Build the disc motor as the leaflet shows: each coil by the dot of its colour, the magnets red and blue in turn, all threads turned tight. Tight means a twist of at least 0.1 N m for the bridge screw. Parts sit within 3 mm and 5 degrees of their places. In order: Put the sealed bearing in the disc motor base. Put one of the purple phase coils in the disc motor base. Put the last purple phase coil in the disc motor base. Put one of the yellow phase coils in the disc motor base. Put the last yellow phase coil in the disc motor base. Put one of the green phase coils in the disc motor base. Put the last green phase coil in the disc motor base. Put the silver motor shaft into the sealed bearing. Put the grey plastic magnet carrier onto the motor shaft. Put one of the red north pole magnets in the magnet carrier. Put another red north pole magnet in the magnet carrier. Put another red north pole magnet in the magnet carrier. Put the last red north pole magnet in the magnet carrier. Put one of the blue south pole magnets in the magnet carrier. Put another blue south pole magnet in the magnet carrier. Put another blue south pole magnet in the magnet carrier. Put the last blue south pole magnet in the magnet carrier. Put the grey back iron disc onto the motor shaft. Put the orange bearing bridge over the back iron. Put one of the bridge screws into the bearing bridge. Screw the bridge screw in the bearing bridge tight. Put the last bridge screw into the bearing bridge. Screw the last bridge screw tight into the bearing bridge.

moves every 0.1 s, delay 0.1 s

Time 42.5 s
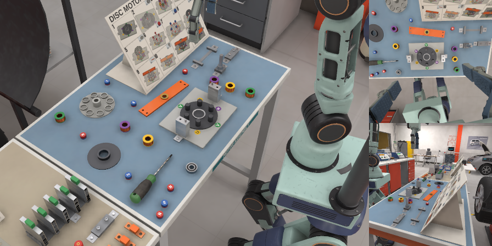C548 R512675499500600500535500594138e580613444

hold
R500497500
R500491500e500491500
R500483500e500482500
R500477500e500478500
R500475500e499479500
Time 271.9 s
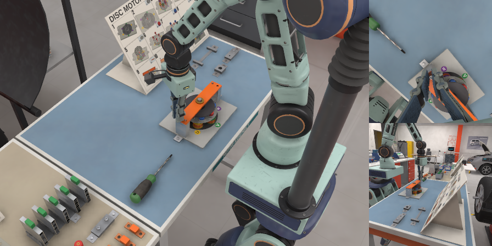C548 R496737473500600500451500587009e539598438

R499500503500542500500
R500500504500553500500
R500500504500555500500
R501500504500555499500
R502500504500556499500
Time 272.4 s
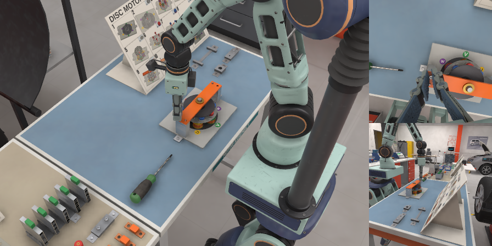C548 R495737474500600499522501597009e537599437

R503500503501556500500
R503500502501556500500e494501490
R503500502500555500500
R504500501500554499500
R502500500500537499500
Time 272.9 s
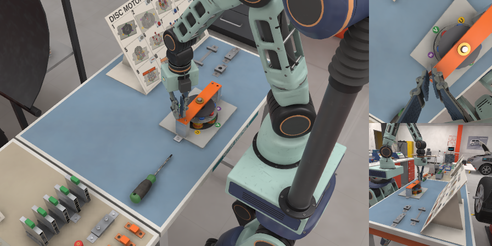C548 R497737475500600500596500527009e534599433

R501500500500514500500
hold
R500500500500500500500
hold
R500500500500500500510
R500500500500500500508
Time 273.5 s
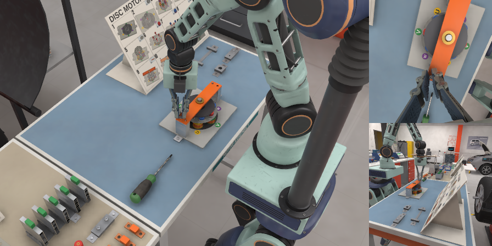C548 R497737476500600500600500494009e534600432

hold
hold
R500500500500498500500
R499500500500481500500
R497500500500458500500
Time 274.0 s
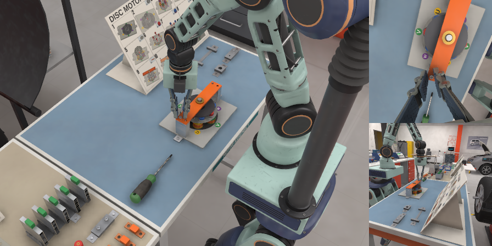C548 R497736476500600500600500496017e534600432

R496500499500447500500
R496500498500444500500
R497499498500444500500
R498499497500444500500
R499500496500444500500
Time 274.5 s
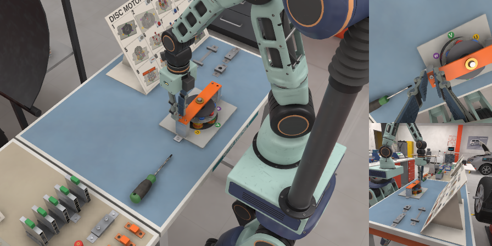C548 R496736475500600500562500578017e536599436

R499501496500444500500
R500501497499445500500e503500502
R501500497499446500500
R501500497500463500500
R500500499500485500500
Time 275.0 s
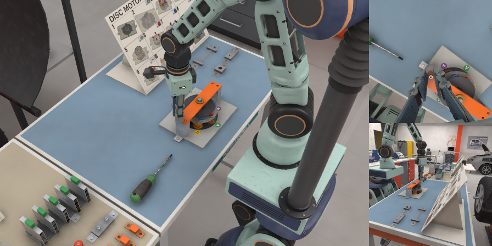C548 R495736473500600499463501593017e539599438

hold
hold
R500500500500501500483
hold
hold
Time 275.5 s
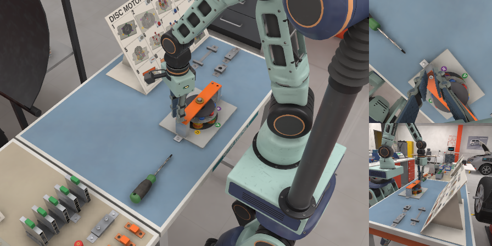C548 R495736473500600499451501587016e539599438

hold
hold
hold
hold
R500501501500512500500
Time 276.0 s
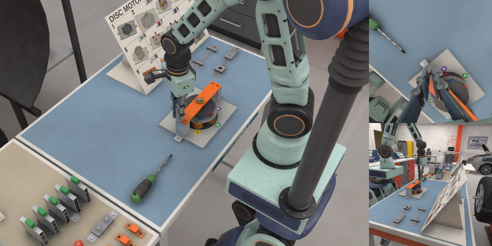C548 R495736473500600499451501587009e539599438

R499501502501527500500
R499501503501534500500
R500501503500535500500
R500501503500536500500
R500501503500536500500
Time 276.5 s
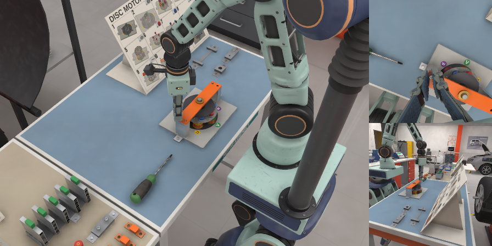C548 R495737473500600499495501600009e538599438

R500500500500494500500
hold
hold
hold
hold
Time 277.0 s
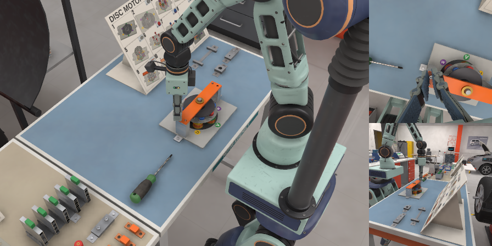C548 R495737474500600499504501600009e538599438

R500501501500519500500
R501503502501538500500
R501503503501545500500
R502503503500546500500
R502503502500547500500
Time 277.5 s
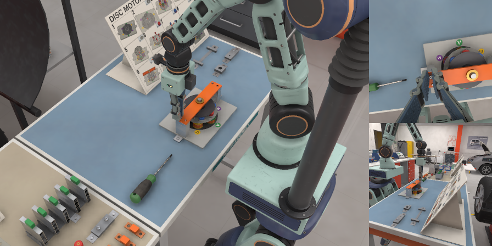C548 R496737475500600500554500584010e537599437

R503503501500544500500
R502503500500527500500
hold
hold
hold
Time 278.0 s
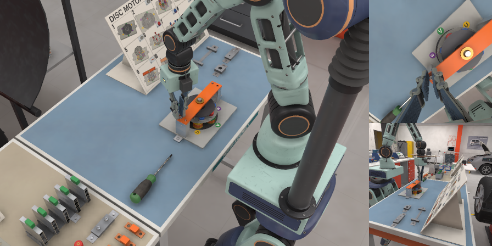C548 R496737476500600500588500548009e536599435

R500502499500501500512
R500501499
hold
R501499500
R502493503
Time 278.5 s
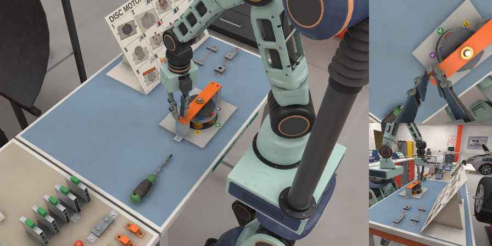C548 R496736475500600500588500547021e536599435

R504487508500499500500
R511485522500498500500
R518488537500497500500e503500507
R524491548500497500500
R527495552500497499500
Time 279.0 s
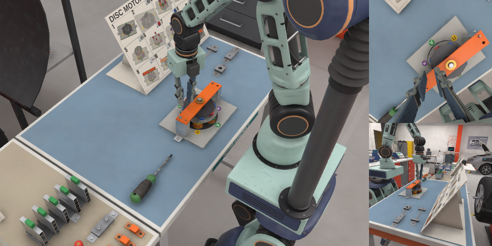C548 R502730488499600500587501550021e540598437

R528497555500496499500
R527498556
R527499555501497500500
R528500555501496500500
R528501555501497500500
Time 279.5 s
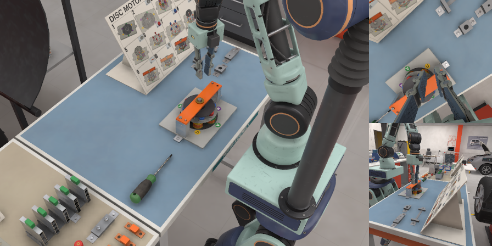C548 R518729518499600499583501555021e534603450

R527502554501497500500
R527502554501497499500
R528503555501497499500e496521539
R528506555501497500500e499524540
R527508554501498500500
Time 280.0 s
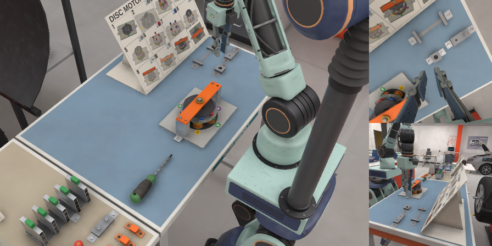C548 R533730548500600499580501560021e531613472

R527511554501497500500
R526516552502497500500
R522523543502498500500
R516528533
R508527518
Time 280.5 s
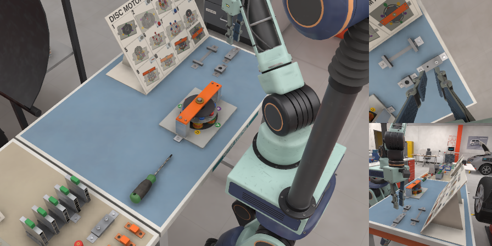C548 R547739575500600499577501564021e536630495

R502522507
R499512501
R499504500501499500500
hold
hold
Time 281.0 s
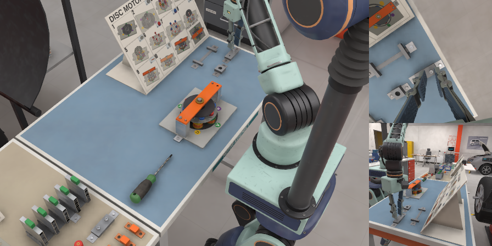C548 R548747578500600500577500564021e537637501

R501504499500501500500
R502508499
R502510499
R500508500
R500507500
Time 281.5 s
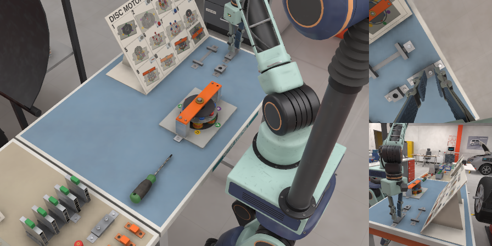C548 R549750577500600500577500564021e537638501

R500505500
hold
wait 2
R500501500500500500479
hold
hold
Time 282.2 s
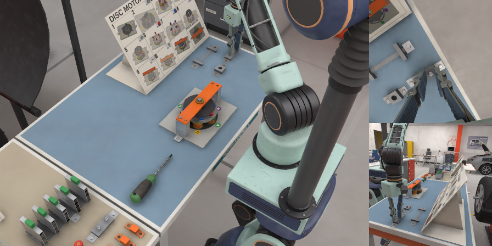C548 R549752577500600500577500564021e537639502

hold
hold
hold
hold
hold
